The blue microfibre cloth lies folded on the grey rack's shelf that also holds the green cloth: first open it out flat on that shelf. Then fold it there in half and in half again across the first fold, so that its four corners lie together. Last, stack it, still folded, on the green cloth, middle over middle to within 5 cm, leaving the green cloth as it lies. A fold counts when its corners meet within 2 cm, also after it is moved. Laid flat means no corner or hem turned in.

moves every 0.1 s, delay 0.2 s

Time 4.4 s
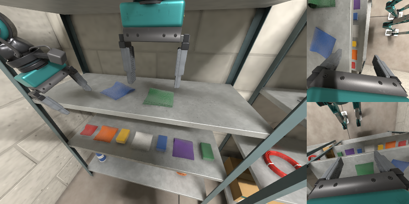C534 R497526307500600500402500521094e564483278 L434551327522594526473532409094e372528271

L510500516504488504500e510487518
L507498514505489504500e509486514
L506497513505490503500e508487511
L504497511504492503500e506490509
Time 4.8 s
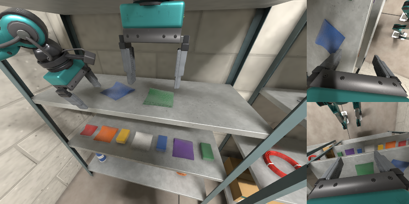C534 R497526307500600500402500521094e564483278 L440551336509593535490536407094e376522279

L502498508504494502500e507491507
L502498506503495502500e504491504
L502498504502497501500
L501499502
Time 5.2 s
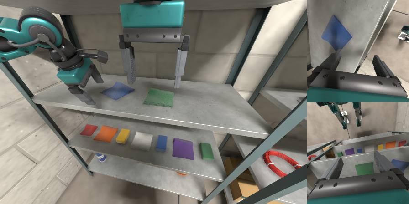C534 R497526307500600500402500521094e564483278 L441550340502591541499541409094e379519282

hold
hold
hold
R507500496 L500502508501500500481
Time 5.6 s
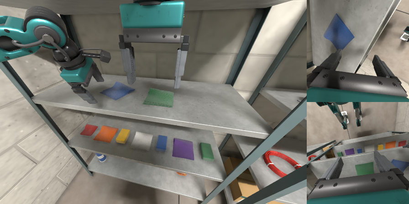C534 R497526307500600500402500521094e564483278 L442550341500590543501543410094e379517283

R517500491 L500503518
R530500484 L500505531502500501500
R540500478e542499483 L500507543503500501500
R546500474e547500478 L500508550504500500500
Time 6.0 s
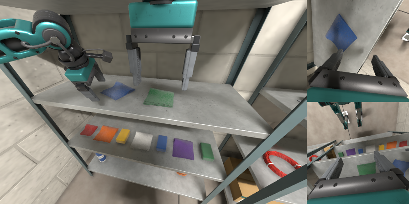C534 R503526304500600500402500521094e568483277 L442550347500590544501544410084e380517284

R549500473e548504475 L499508552504500500500
R550499472e547508472 L499509550504500500500
R550499472e545512470 L500510546503500500500
R550500472e543515468 L500511540502500500500
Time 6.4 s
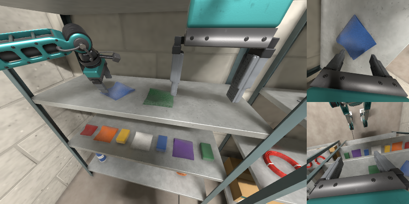C534 R523526292500600501402499521094e588484268 L441554368499588548501548412075e386516292

R549500472e540517465 L500511533
R548499473e535519464 L499509523
R544499476e530520466 L499506514501500500500
R533500482 L500502507
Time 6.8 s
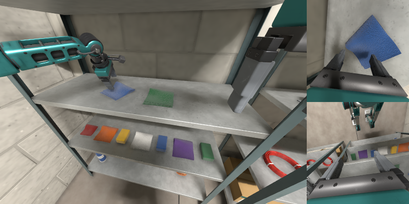C534 R547526279499600501402499521094e612493249 L441559386499587550501550413075e395517301

R521500488
R510499494
hold
hold
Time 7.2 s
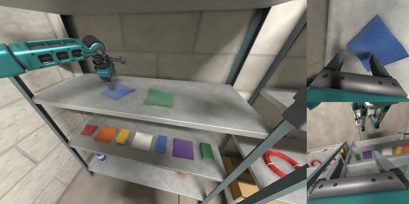C534 R558526273499600500402499521094e618498242 L441560387499586550501550414075e396517302

hold
L501505500
L502511500
L502514499
L500512497
